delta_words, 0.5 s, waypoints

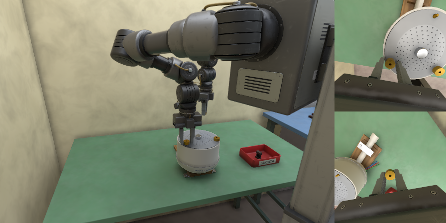R 202 394 1048, 0 100 0, 39 0 92, 24. L 80 416 762, 1 100 0, 98 -1 21, 33. Base. Camera 596, 0 35 94, 100 0 0

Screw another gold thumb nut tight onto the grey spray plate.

R right 0 ccw 60 close 24 L right 0 ccw 67 B500500500
